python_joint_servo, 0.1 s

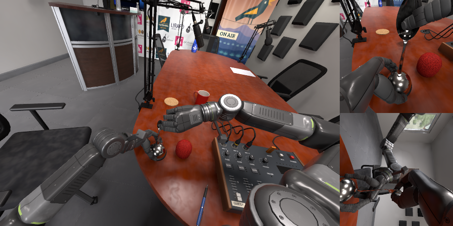R joints 84 105 -73 133 159 -35 -129, 401 -254 177, 76 35 -55, -25 93 25, 0, tips 16 40 123, 17 54 124, 6 45 63, -10 43 55, -22 42 51. L joints 66 -2 -65 89 59 -60 42, 409 -247 22, -44 -43 -79, -70 72 1, 69, tips 15 -3 124, 23 -86 126, 6 -88 125, -10 -43 55, -22 -42 51. Torso joints 148. Camera 175 -59 482, 55 -54 -64, -61 -78 13
right.servo_j([1.472, 1.828, -1.277, 2.315, 2.773, -0.611, -2.244])
right.gripper.move(0.000)
right.move_thumb(0.016, 0.040, 0.123)
right.move_index(0.017, 0.054, 0.124)
right.move_middle(0.006, 0.045, 0.063)
right.move_ring(-0.010, 0.043, 0.055)
right.move_little(-0.022, 0.042, 0.051)
left.servo_j([1.155, -0.027, -1.137, 1.557, 1.035, -1.048, 0.729])
left.gripper.move(0.069)
left.move_thumb(0.015, -0.003, 0.124)
left.move_index(0.023, -0.086, 0.126)
left.move_middle(0.006, -0.088, 0.125)
left.move_ring(-0.010, -0.043, 0.055)
left.move_little(-0.022, -0.042, 0.051)
torso.move(0.148)

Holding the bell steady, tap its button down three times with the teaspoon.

right.servo_j([1.470, 1.826, -1.307, 2.313, 2.781, -0.602, -2.281])
right.move_thumb(0.017, 0.048, 0.120)
right.move_index(0.018, 0.044, 0.120)
right.move_ring(-0.010, 0.044, 0.055)
left.servo_j([1.156, -0.027, -1.137, 1.556, 1.035, -1.048, 0.729])
left.gripper.move(0.054)
left.move_thumb(0.016, -0.017, 0.125)
left.move_index(0.023, -0.078, 0.125)
left.move_middle(0.006, -0.080, 0.124)
left.move_ring(-0.010, -0.044, 0.055)
